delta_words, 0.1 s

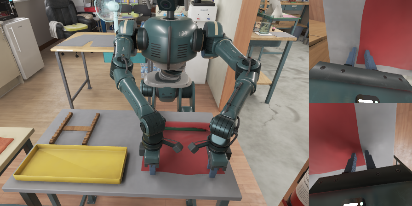R -4 582 463, 0 100 3, -6 3 -100, 26. L 206 582 452, 1 100 3, 7 -3 100, 26. Base. Camera 595, 0 55 84, 100 0 0

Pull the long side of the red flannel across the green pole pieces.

R down 6 tipaway 0 L down 4 tipaway 0 open 1 B500500500
